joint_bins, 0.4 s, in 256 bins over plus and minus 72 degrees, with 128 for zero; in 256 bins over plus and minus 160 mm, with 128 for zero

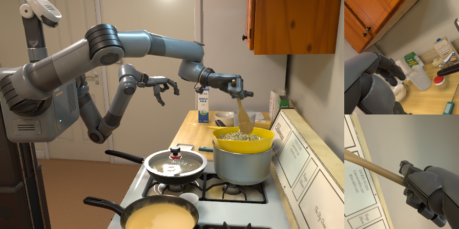R joints 116 33 -107 66 -126 75 -126, 744 -108 1259, 32 -67 -67, 93 7 37, 0, tips 57 100 77, 25 45 57, 6 44 53, -14 42 51. L joints 11 14 -19 139 -35 -99 38, 492 263 1204, 41 24 -88, -74 -46 -48, 65, tips 17 -6 124, 27 -87 124, 6 -88 125, -13 -40 67. Torso joints 770. Base. Camera 568 -1065 1507, -5 96 -28, 100 4 -3

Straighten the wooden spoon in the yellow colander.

128 128 128 127 128 127 126 0 128 128 128 128 128 128 128 128 128 128 128 127 128 128 128 128 128 128 128 172 128 128 128 128 128 128 128 128 128 128 128 128 128 128 128 128
